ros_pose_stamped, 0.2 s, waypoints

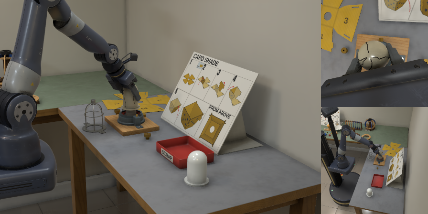R 513 229 119, 49 25 -83, 45 -89 0, 57. Camera -25 -1437 632, 35 89 -30, 93 -37 0
pose: {position: {x: 0.5132, y: 0.2290, z: 0.1188}, orientation: {x: -0.931, y: -0.222, z: -0.281, w: 0.067}}
gripper: {position: 0.0572}

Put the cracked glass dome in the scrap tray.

pose: {position: {x: 0.5152, y: 0.2067, z: 0.1888}, orientation: {x: -0.930, y: -0.225, z: -0.281, w: 0.071}}
gripper: {position: 0.0522}
